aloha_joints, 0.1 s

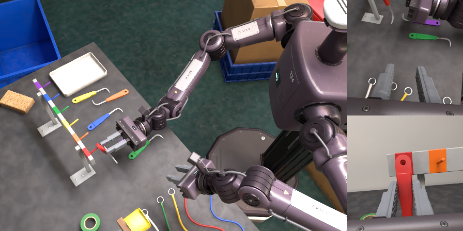R joints 67 -1 -99 55 34 -11 -106, 693 222 164, 74 65 17, 66 -75 -1, 21. L joints 41 106 -33 129 -44 12 -90, 473 307 201, 59 -36 -72, -61 -79 -11, 32. Torso joints 614. Camera 528 615 1088, -4 -49 -87, -100 -4 7
[0.716, 1.857, -0.573, 2.253, -0.767, 0.217, -1.563, 0.29, 1.168, -0.025, -1.726, 0.960, 0.586, -0.195, -1.858, 0.19, 0.614]

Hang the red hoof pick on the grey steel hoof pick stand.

[0.717, 1.858, -0.574, 2.253, -0.766, 0.217, -1.563, 0.29, 1.163, -0.063, -1.720, 0.894, 0.578, -0.171, -1.844, 0.00, 0.614]
